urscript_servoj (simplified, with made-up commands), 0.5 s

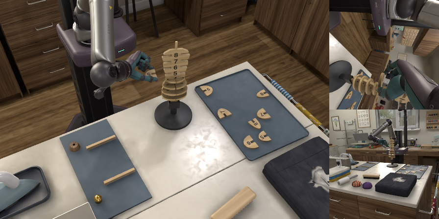R joints -3 33 -24 90 -127 -111 -31, 472 68 1114, 26 78 -56, -95 30 -1, 25, tips 13 22 124, 15 79 125, 6 45 62, -10 43 56, -22 42 51. Torso joints 714. Base. Camera 1261 -346 1950, -57 34 -75, 50 87 1
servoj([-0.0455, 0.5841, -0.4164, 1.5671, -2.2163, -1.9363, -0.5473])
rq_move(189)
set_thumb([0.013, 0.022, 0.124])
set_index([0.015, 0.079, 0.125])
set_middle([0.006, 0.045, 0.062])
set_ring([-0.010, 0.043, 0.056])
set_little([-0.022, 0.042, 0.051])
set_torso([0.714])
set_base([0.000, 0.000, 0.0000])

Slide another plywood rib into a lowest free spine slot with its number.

servoj([-0.0268, 0.5889, -0.3726, 1.5518, -2.2024, -1.9326, -0.5339])
rq_move(229)
set_thumb([0.014, 0.033, 0.122])
set_index([0.016, 0.068, 0.124])
set_base([0.000, 0.000, -0.0001])
